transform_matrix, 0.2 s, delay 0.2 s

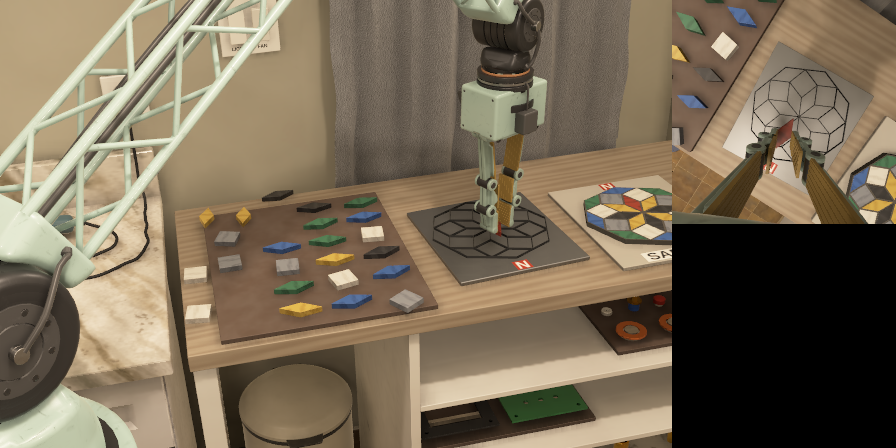R 910 248 64, -3 0 -100, 100 5 -2, 25. Camera -43 -733 792, 47 74 -48, 83 -56 -6
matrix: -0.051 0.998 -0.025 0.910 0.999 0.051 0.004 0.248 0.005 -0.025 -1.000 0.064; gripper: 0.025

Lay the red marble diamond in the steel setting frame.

matrix: -0.064 0.998 0.002 0.921 0.998 0.064 0.001 0.244 0.000 0.002 -1.000 0.053; gripper: 0.021
